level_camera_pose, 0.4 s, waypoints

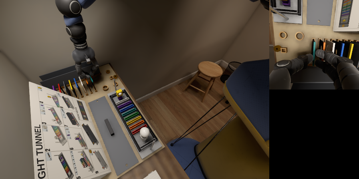R -266 525 539, -5 100 -2, -87 -6 -49, 4, tips 0 -14 175, 15 13 178, -15 13 177. Base. Camera 663, 1 78 62, 100 -1 0
R433631385495600498413494451004t500500500i500500500m500500500 B500500500

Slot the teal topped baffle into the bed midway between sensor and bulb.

R434637384495600497413494451009t500497501i500502501m500502501
